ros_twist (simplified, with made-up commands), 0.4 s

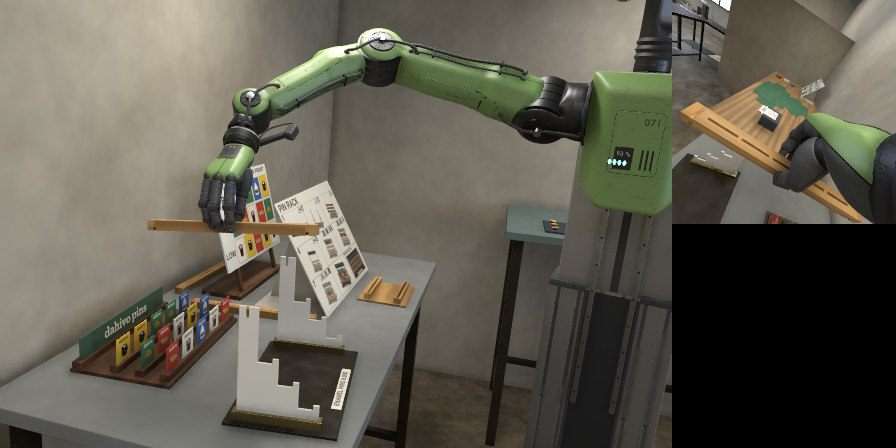R 514 -569 309, 8 10 -99, 97 21 10, 19, tips 14 31 125, 21 64 125, 4 66 126, -13 67 121. Base. Camera 1276 56 552, -85 -47 -23, -50 86 7

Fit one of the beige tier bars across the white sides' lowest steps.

twist: {linear: {x: -0.008, y: 0.108, z: -0.126}, angular: {x: 0.21, y: -0.33, z: -0.38}}
gripper: {position: 0.005}
thumb: {thumb_x: 0.000, thumb_y: 0.000, thumb_z: 0.000}
index: {index_x: 0.000, index_y: 0.000, index_z: 0.000}
middle: {middle_x: 0.000, middle_y: 0.000, middle_z: 0.000}
ring: {ring_x: 0.000, ring_y: 0.000, ring_z: 0.000}
cmd_vel: {linear: {x: 0.000, y: 0.000}, angular: {z: 0.000}}
